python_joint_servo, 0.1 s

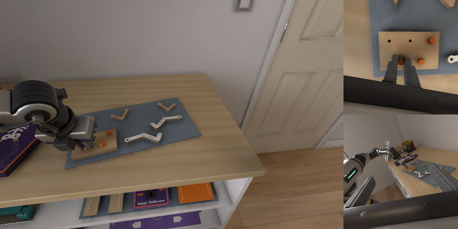R joints 35 48 8 102 -45 88 -35, 385 -233 313, 3 100 -7, 99 -4 -11, 110. L joints 48 80 -54 132 -117 83 68, 378 326 38, 33 10 -94, 29 -96 0, 13. Torso joints 378. Camera 124 18 402, 76 17 -63, 21 -98 0
right.servo_j([0.604, 0.842, 0.135, 1.788, -0.793, 1.531, -0.606])
right.gripper.move(0.110)
left.servo_j([0.842, 1.396, -0.946, 2.304, -2.044, 1.440, 1.189])
left.gripper.move(0.013)
torso.move(0.378)

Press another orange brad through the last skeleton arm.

left.servo_j([0.850, 1.397, -0.940, 2.306, -2.033, 1.449, 1.187])
left.gripper.move(0.000)
